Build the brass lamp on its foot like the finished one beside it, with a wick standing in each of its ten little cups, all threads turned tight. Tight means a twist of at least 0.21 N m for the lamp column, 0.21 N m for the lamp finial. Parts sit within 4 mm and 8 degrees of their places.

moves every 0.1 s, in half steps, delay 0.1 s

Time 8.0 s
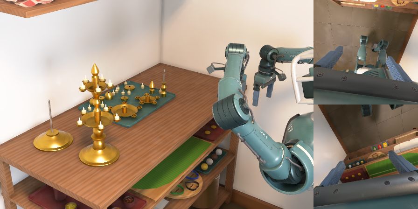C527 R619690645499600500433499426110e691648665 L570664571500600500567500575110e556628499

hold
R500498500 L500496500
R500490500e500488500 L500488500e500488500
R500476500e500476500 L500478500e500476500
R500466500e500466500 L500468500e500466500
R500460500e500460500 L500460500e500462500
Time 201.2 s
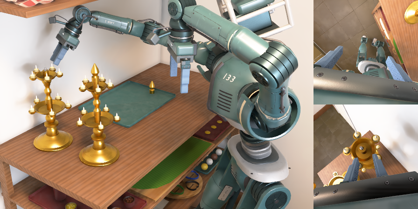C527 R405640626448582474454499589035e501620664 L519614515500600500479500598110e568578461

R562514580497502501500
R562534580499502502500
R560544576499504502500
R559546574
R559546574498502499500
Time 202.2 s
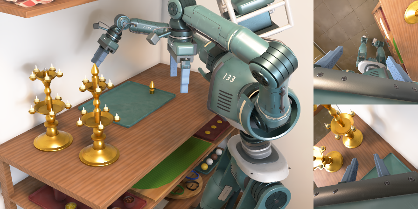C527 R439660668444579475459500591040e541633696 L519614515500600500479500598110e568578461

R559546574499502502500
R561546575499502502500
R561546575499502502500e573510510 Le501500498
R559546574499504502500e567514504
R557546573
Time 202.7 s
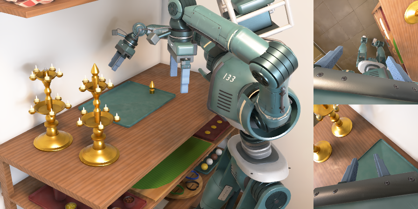C527 R455672688442577476462500592040e562635700 L519614515500600500479500598110e568578461

R558546575499502502500
R560546576499502502500
R560546576499504502500
R559546574
R559546574499504502500e539520493
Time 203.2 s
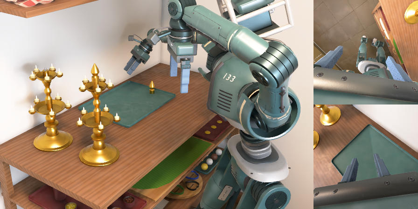C527 R472685708440577477464500593040e576637699 L519614515500600500479500598110e568578461

R559544574
R558546575499502502500
R558546575499502502500
R558544575499504502500
R557544573499504502500
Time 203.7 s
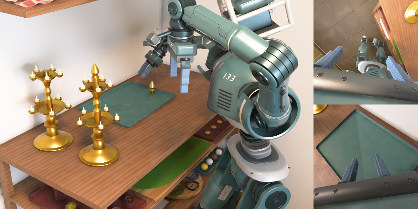C527 R488697729438575478467501594040e582643698 L519614515500600500479500598110e568577461

R555542569e498528496
R541532554501502503500
R527522537
R515510518
R504504505
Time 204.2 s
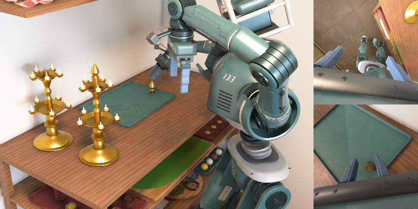C527 R498705741436574479468500595040e581648697 L519614515500600500479500598110e568578461

hold
hold
R502518501
R502538501
R502556501
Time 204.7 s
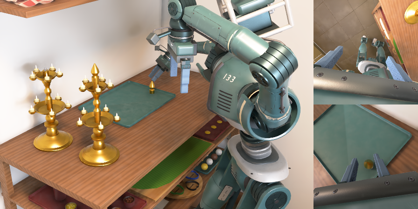C527 R498709741436574479468500595040e580649697 L519614515500600500479500598110e568578461

R500564500
R499558502
R499546502
R502532501
R503520499501500498500
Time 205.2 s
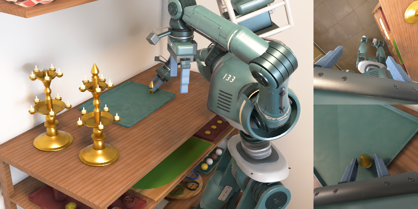C527 R498722741436574479468500595040e575655697 L519614515500600500479500598110e568578461

R500512500
R500508500500500500476
hold
R500500500
hold
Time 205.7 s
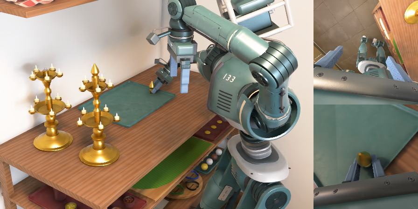C527 R498725741437574479468500595027e574656696 L519614515500600500479500598110e568578461

R500498500
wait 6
R500496500
hold
hold
hold
R498478499
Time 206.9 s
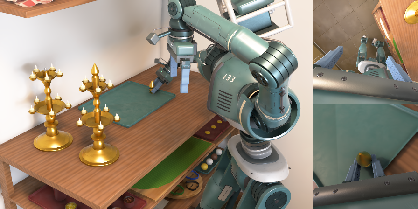C527 R498725741437575479468500595027e574656696 L519614515500600500479500598110e568578461

R501454498
R503432499
R503420499e530468501
R500430500
R500452500
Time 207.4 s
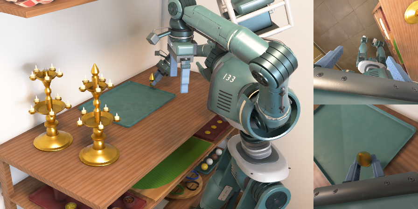C527 R498709741437575479468500595027e580648697 L519614515500600500479500598110e568578461

R498476499
R500492500
R500498500500500500500
hold
hold
B502503500
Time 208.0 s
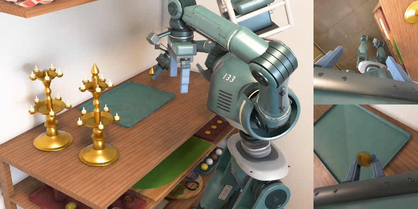C527 R498705741437575479468500595027e581647697 L519614515500600500479500598110e568578461

B506507500
B511512500
B516516500
B520520500
B523524500
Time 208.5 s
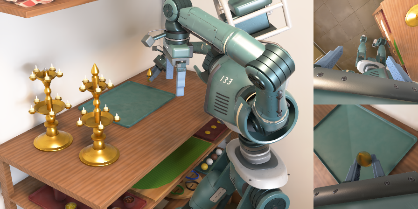C527 R493705733437575479468500595027e576647689 L514614507500600500479500598110e563578453

B526528500
B529531500
B532534500
B534535501
B535536501
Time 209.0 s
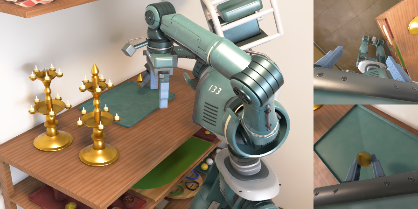C527 R481705713437575479468500595027e563647669 L501614487500600500479500598110e551578433

B535537500
B535538500
B535537500
B534536500
B532533500
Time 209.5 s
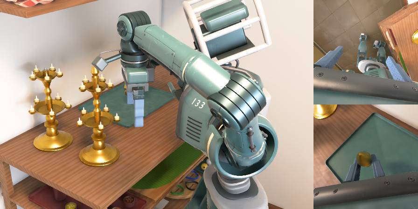C527 R467705692437575479468500595027e551647650 L488614465500600500479500598110e539578414

B530531500
B527528500
B523525500
B520521500
B516517500
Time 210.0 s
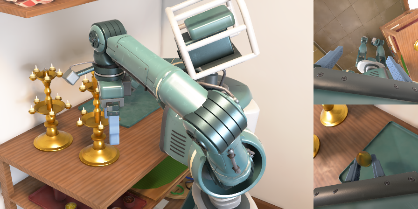C527 R455705672437575479468500595027e538647628 L476614446500600501479500598110e525578392

B512512500
B507508500
hold
hold
hold
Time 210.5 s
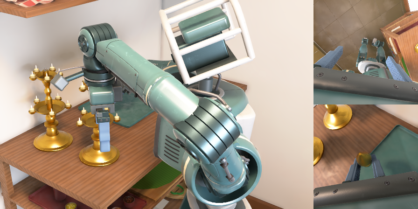C527 R453705668437575479468500595027e535647624 L473614442500600501479500598110e523578387

hold
hold
hold
hold
R491480488
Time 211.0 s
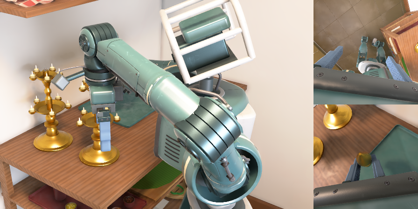C527 R453705668437575479468500595027e535647624 L473614442500600500479500598110e523578388

R480456475
R468434459
R462420450
R457412447
R457410447e498476503
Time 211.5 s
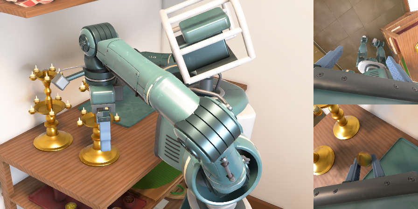C527 R444687657437575479468500595027e538639624 L473614442500600500479500598110e523578387

R455410446e494480503
R455410446e485478505
R456410444e483480506
R455410446e473486507
R457412447
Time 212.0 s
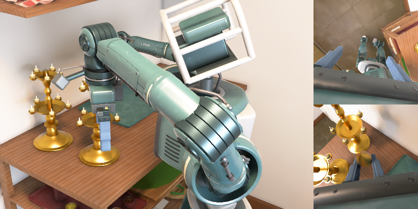C527 R431663642437575479468500595027e534634625 L473614442500600500479500598110e523578387

R455412446
R452416442
R448422438
R442436432
R437450424
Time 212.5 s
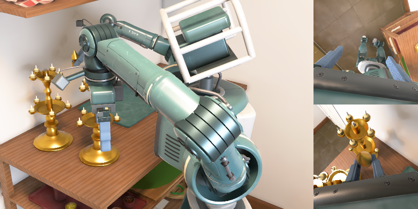C527 R418642626437574479468500595027e520631627 L473614442500600500479500598110e523578387

R433470420
R433486420
R447498437
R465504457
R483502478
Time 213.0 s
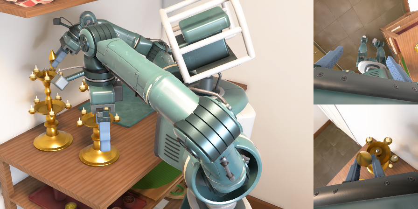C527 R402639608437574478468500595027e504631625 L473614442500600500479500598110e523578387

hold
hold
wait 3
R502500501
hold
hold
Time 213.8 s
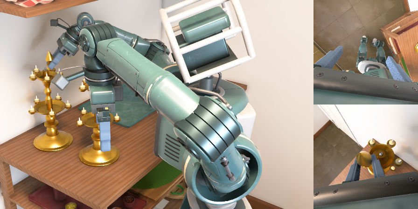C527 R402639607436574478468500595027e504631625 L473614442500600500479500598110e523578387

hold
R487500515
R473500531
R466500538501500498500
R467502537503502499500
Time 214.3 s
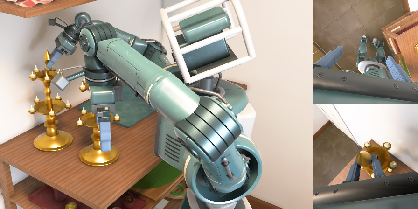C527 R397639613437575478468500595027e499632624 L473614442500600500479500598110e523578387

R478508522
R491516511
R498520503
R502518501
R503510499
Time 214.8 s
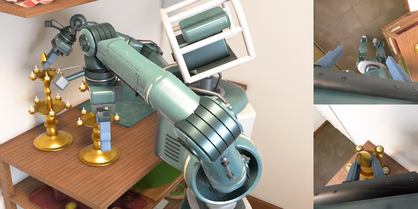C527 R394643616437575480469500595027e497632623 L473614442500600500479500598110e523578387

hold
hold
R500498500500500500500
hold
hold
hold
R500500500500500500517
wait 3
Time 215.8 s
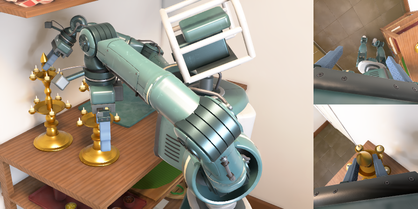C527 R394643616436574480469500595043e498632624 L473614442500600500479500598110e523578387

R502502501500500496500
R502508501505500484500
R500510500509500473500
R500512500513498466500
R500512500514498464500
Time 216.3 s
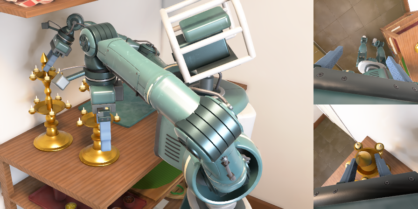C527 R394645616448583483469500595044e488632620 L473614442500600500479500598110e523578387

R502508501512500468500
R503504499509502477500
R500502500504500489500
R500500500
hold
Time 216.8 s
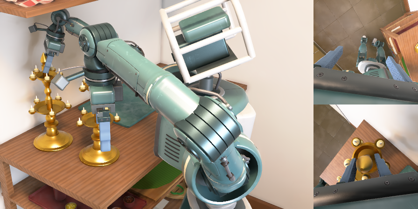C527 R394647616466594489468500595044e478631615 L473614442500600500479500598110e523578387

hold
hold
Re510488503
hold
Re511480504
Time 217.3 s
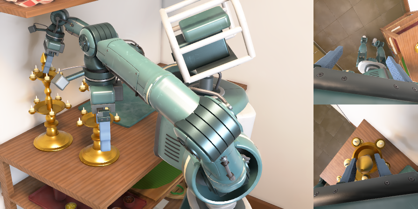C527 R394647616466594489468500595044e479630615 L473614442500600500479500598110e523577387

hold
Re510482503
hold
Re508484502
Re512480503
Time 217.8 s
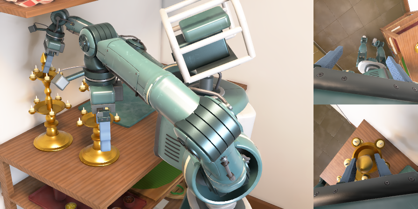C527 R394647616466594489468500595044e481625616 L473614442500600500479500598110e523578387

hold
Re509484501
Re509480501
R499498502e507480500
Re507482500
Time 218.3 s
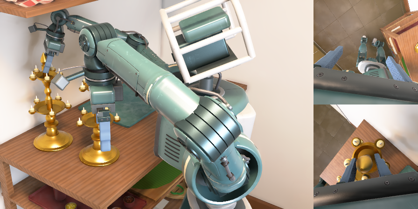C527 R394647616466593489468500595044e483620617 L473614442500600500479500598110e523577387

Re505482499
hold
hold
hold
hold
R502500501501502498500e501488498
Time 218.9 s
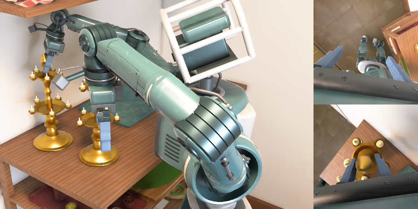C527 R394647616466593489468500595044e484618616 L473614442500600500479500598110e523578387

R502502501505502484500e479474481
R502504501511500469500
R501508498515496458500
R501506498516488456500
R501502498513458470500
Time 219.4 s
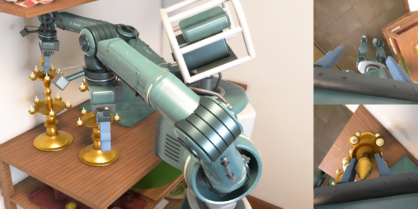C527 R395648616494600498465500594044e470609604 L473614442500600500479500598110e523577387

R500500500507426488500
R501498503501408498500
R502500501500400500500
R502500501500398500500
R500500500499398502500
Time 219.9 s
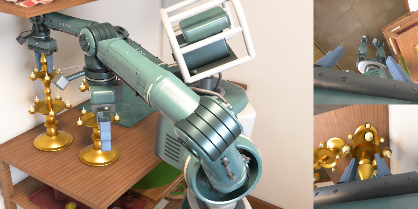C527 R395648616500600500411500546044e466610600 L473614442500600500479500598110e523577387

R500500500499400502500
R500500500500400500500
R500500500500398500500e499496497
R498500499500398500500
R500500500499402502500
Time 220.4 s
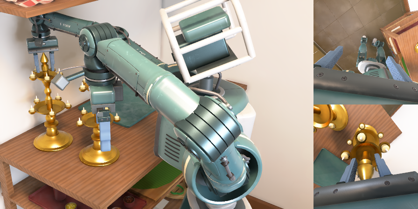C527 R395648616500600500415500447044e466610600 L473614442500600500479500598110e523577387

R500500500499412502500
R499500502500432500500
R500500500500456500500
R501500498500478500500
R500500500
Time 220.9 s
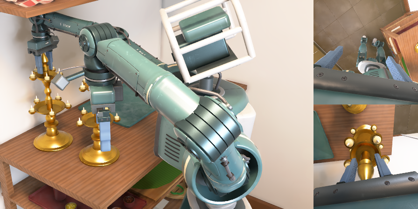C527 R395648616500600500455500411044e466610601 L473614442500600500479500598110e523577387

hold
hold
hold
hold
R502502501
R502502501500500500475
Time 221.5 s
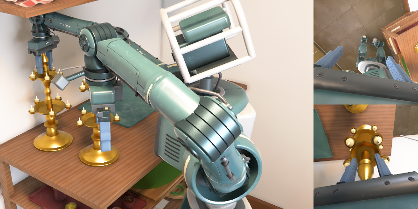C527 R395648616500600500455500411044e466611601 L473614442500600500479500598110e523577387

R502500501
R500498500
R500498500
hold
hold
R500498500500546500500
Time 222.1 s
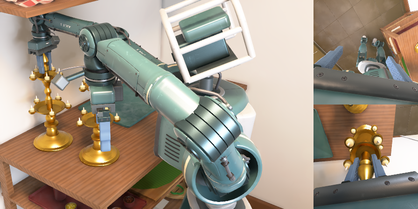C527 R395648616500600500455500410030e466611601 L473614442500600500479500598110e523578387

R500498500500592500500
R502498501501610498500
R502498501501612498500e500492496
R502498501501612498500
R502498501501612498500
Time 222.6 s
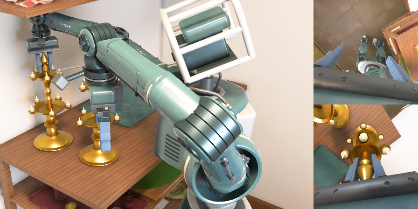C527 R395648616500600500403500475030e467610601 L473614442500600500479500598110e523578387

R502498501501612498500
R502498501501612498500
R502498501499612497500
R502498501498612499500
R502498501498612499500
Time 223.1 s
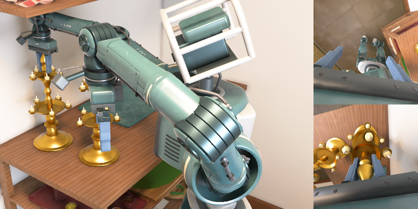C527 R395648616499600500422499563030e467610601 L473614442500600500479500598110e523578387

R502498501499612497500e500490493
R502498501498612499500
R500498500498612499500
R500498500500614500500
R500498500500612500500
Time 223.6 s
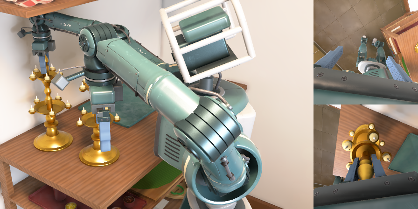C527 R395648616500600500515500599030e467608601 L473614442500600500479500598110e523577387

R502498501500612500500
R502498501500612500500
R502498501500612500500
R500498500500612500500
R500498500500612500500
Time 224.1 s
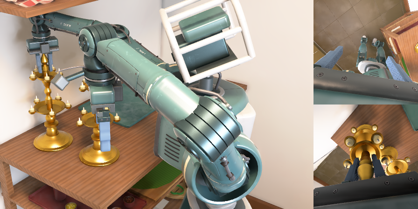C527 R395648616500600500593500537030e467608601 L473614442500600500479500598110e523577387

R502498501500612500500
R502498501500612500500
R502498501500612500500
R502498501498612499500
R502498501498606499511
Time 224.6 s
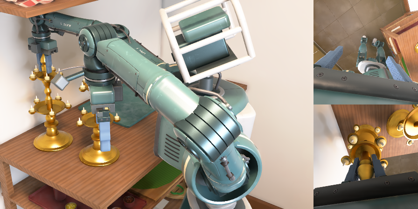C527 R395648616500600500571500430030e467608601 L473614442500600500479500598110e523577387

R502498501500570500500
R502498501500530500500
R500500500498508499500
hold
hold
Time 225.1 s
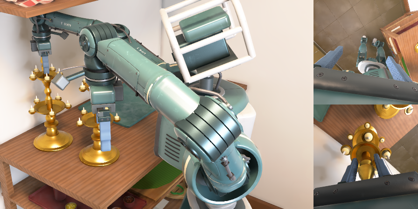C527 R395648616500600500535500406041e467608600 L473614442500600500479500598110e523577387

hold
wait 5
R499500497
hold
R500500500
hold
